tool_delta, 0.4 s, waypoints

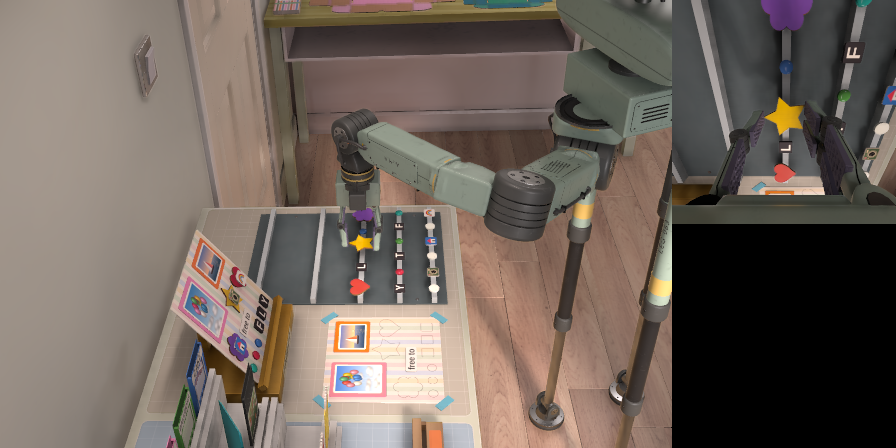R -6 985 1277, 0 100 0, 100 0 -6, 50. Base. Camera 1031, -3 60 80, 100 6 0

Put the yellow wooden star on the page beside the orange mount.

R353530482500500500495 B500500500
